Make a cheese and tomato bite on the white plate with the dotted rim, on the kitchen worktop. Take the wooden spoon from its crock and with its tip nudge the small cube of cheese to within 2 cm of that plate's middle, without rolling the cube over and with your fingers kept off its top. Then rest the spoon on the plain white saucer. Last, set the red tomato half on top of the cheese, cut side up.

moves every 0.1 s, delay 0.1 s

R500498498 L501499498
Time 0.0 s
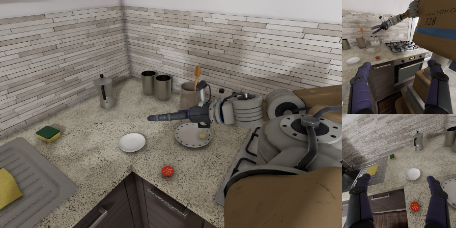C535 R499581369420538546559537572126t500426646i500574647e605534319 L422585262588513546548493412126t500575646i500426647e389562181

R500501498e498497504 L501501498
R501508498e495496507 L500508498e502513506
R501517499e493500509 L500517498e503523508
R500522499e493508509 L501523499e503526508
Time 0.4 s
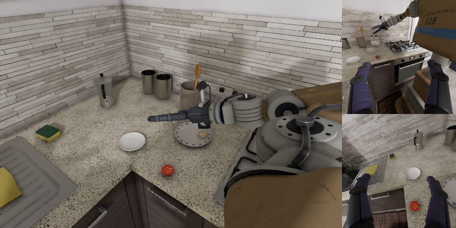C535 R499581369420538546559537572126t500426646i500574647e604530320 L422586262587513547548493412126t500575646i500426647e389562181

R500524499e495515508 L501524499e502526508
R500522498e497520504 L501523499e502525507
R501516498e500522499 L501516498e501522503
R501509498e502518497 L501509498e500516501
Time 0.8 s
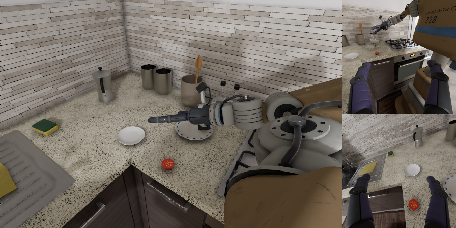C535 R499582369420538546559537572126t500426646i500574647e603526322 L423587262588513546548493412126t500575646i500426647e391564184

hold
hold
hold
hold
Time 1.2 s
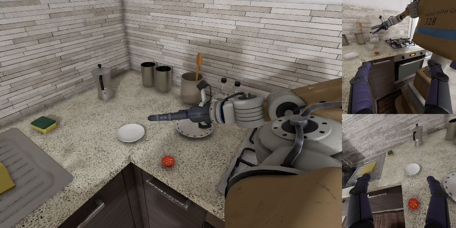C535 R499581369420538546559537572126t500426646i500574647e603528321 L423585262588513546548493412126t500575646i500426647e391566184

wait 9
R501499500499501501500t500501500i500499500
R502499508495505504500t500512500i500488500
R504500517490509509500
R506501526486513513500t500510499i500490499
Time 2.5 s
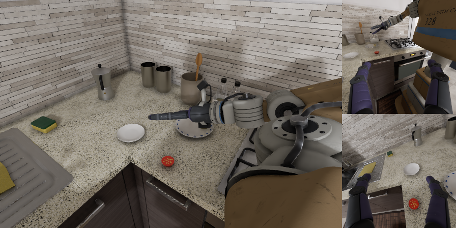C535 R499581371420538547560541569123t500430647i500570647e603528322 L423585262588513546547493412126t500575646i500426647e391566184

R508502532482517516500t500507499i500490499
R509502533481518517500t500506500i500489500
R510502535481519519500t500505500i500488500
R511502535481519520500t500506500i500488498
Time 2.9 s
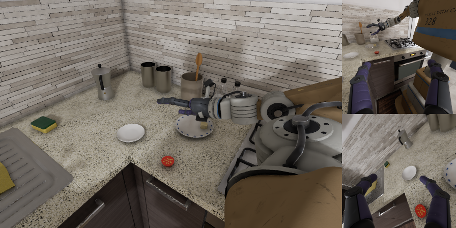C535 R502582384424533556560568541096t500442646i500555646e601531326 L423585262588513546548493412126t500575646i500426647e391566184

R512502535482519521500t500507500i500488493e494513511
R512502534482519521500t500508500i500487487
R512502534483518522500t500508499i500488487
R513502534484517523500t500508495i500489491
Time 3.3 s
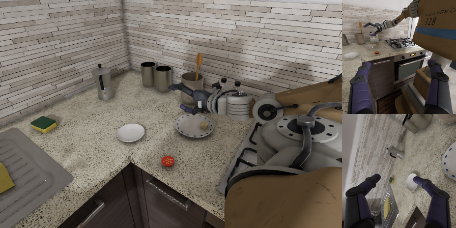C535 R508584402433527569537593500067t500452646i500535637e598536331 L423585262588513546548493412126t500575646i500426647e391566183

R514502534484517524500t500508492i500495496
R514501533485517524500t500509490
R515501532486517525500t500512489i500496500
R516502533486517526500t500510492i500497500
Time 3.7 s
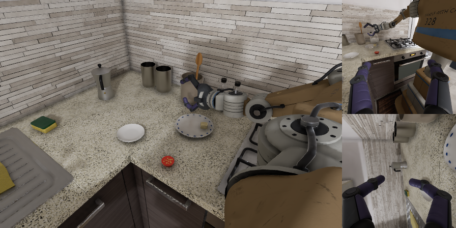C535 R513585416441523577504597475049t500462638i500528631e595539335 L423585262588513546548493412126t500575646i500426647e391566183

R516502532487516526500t500507496
R516502532488516528500t500500502i500497499
R517502530490515528500t500502502i500487495
R518501531490515528500t500502499i500499500
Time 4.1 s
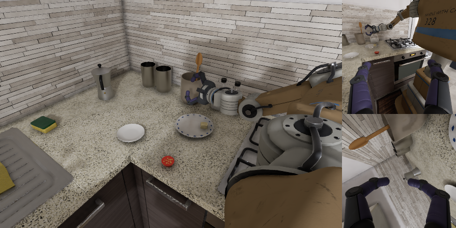C535 R521587433453517587454580460036t500471632i500524630e588542342 L423585262588513546548493412126t500575646i500426647e391566183

R518501530491515529500t500503498i500503502
R518502529492514529500i500506502
R518502528493514529500
R518502526494513528500
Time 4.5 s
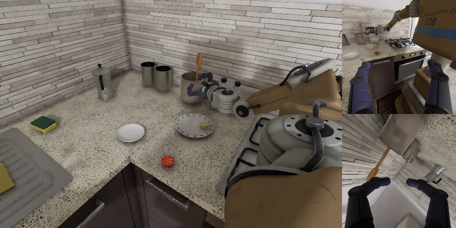C535 R528588445464512593422551464032t500474630i500523631e582544347 L423585261588513546548493412126t500575646i500426647e391566183

R517501524495512527500i500501500
R514501518496509522500
R511500513497507516500
R507499506499505509500
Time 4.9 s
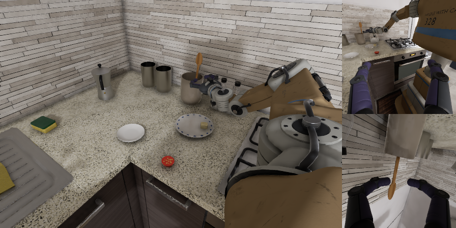C535 R535589456476507597404514475034t500474630i500525630e574546352 L423585261588513546548493412126t500575646i500426647e391566183

R503498501
R501499499
hold
hold
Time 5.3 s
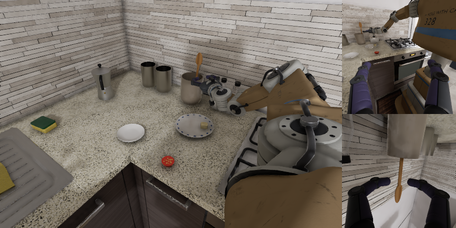C535 R537590459479506598402506479034t500474630i500525630e572547353 L423585261588513546547493412126t500575646i500426647e391566183

hold
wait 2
R500497497
R501496496
R501496497
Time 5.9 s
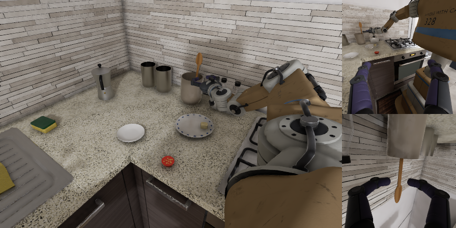C535 R537589458480506598402506479034t500474630i500525630e573547352 L423585261588513546547493412126t500575646i500426647e391566183

hold
R500497498
hold
R500498500t500504500i500496500
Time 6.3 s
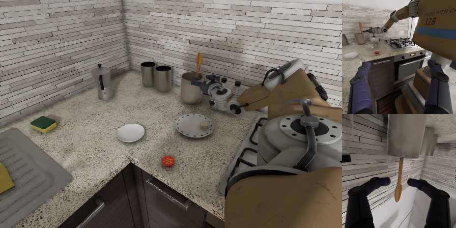C535 R537589458480506598402506479034t500474630i500525630e573546352 L423585261588513546547493412126t500575646i500426647e391566183

R498499509498500501500t500505498i500492497
R494500518497500502500t500503500i500497500
R491500524497500502500t500505498i500492497
R491501526497501502500t500500501i500501502
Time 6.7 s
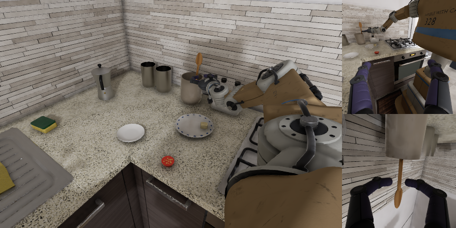C535 R535590466479509597402504479023t500480629i500519629e566548355 L423585261588513546548493412126t500575646i500426647e391566183

R493500522497501502500t500503499i500494498
R495499515498501502500t500498501i500504502
R498498507
R499498502499500500500
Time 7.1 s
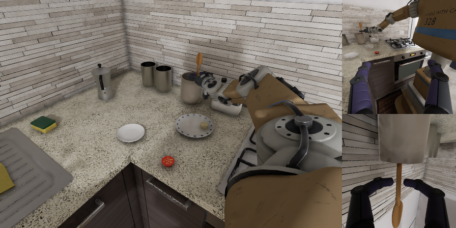C535 R533591473479511597402501479021t500480629i500518630e558552357 L423585261588513546548493412126t500575646i500426647e391566183

hold
hold
hold
Rt500506500i500495500
hold
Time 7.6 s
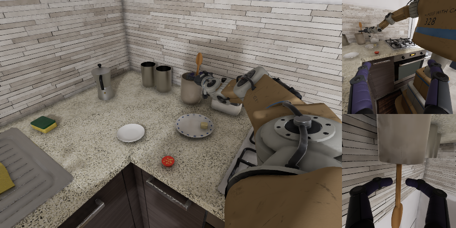C535 R533591474479512597402501479025t500479630i500521631e556553357 L423585261588513546547493412126t500575646i500426647e391566183

Rt500505500i500495500
Rt500503500i500495500
Ri500495500
Rt500502500i500495500
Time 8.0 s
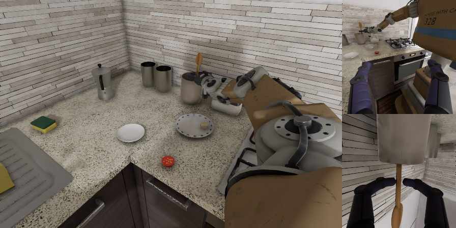C535 R533591474479512597402501479011t500486630i500514631e556553357 L423585261588513546547493412126t500575646i500426647e391566183

Rt500503500i500495500
Rt500501500i500498500
Rt500502498i500495497
Rt500505496i500491494
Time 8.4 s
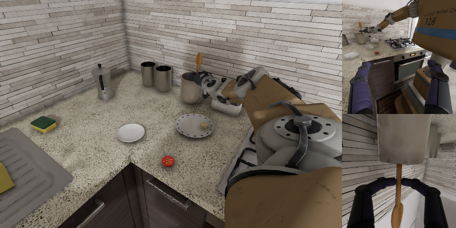C535 R533591474479512597402501479008t500487631i500511631e556553357 L423585261588513546547493412126t500575646i500426647e391566183

Rt500507495i500487492
Ri500489493
Rt500508496i500488493
Ri500488494
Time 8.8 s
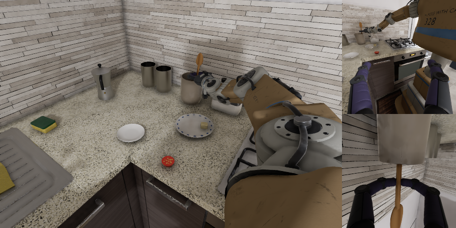C535 R533591474479512597402501479005t500488629i500510630e556553357 L423585261588513546547493412126t500575646i500426647e391566183

hold
hold
hold
hold
R501497497
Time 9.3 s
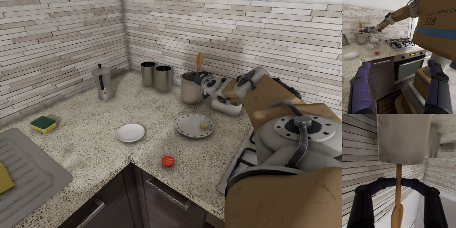C535 R533591474479512597402501479005t500488629i500510630e556553357 L423585261588513546547493412126t500575646i500426647e391566183

hold
R500497497
hold
hold
